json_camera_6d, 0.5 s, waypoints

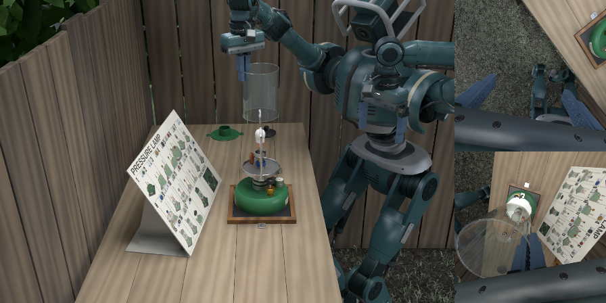R 45 -207 1384, 4 89 45, -90 23 -38, 3. L 394 -54 1288, 4 89 45, -55 -36 75, 110. Base. Camera 881, -4 -89 -45
{"right": {"position": [0.045, -0.207, 1.384], "rotation": [0.444, 0.391, -0.806, -0.895, 0.233, -0.380], "gripper": 0.003}, "left": {"position": [0.394, -0.054, 1.288], "rotation": [-0.833, 0.280, -0.476, -0.551, -0.357, 0.754], "gripper": 0.110}, "base": [0.000, 0.000, 0.000]}

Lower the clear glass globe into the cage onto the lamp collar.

{"right": {"position": [0.049, -0.099, 1.442], "rotation": [0.443, 0.392, -0.806, -0.896, 0.231, -0.380], "gripper": 0.000}, "left": {"position": [0.394, -0.054, 1.289], "rotation": [-0.833, 0.280, -0.477, -0.551, -0.357, 0.754], "gripper": 0.110}, "base": [0.000, 0.000, 0.000]}
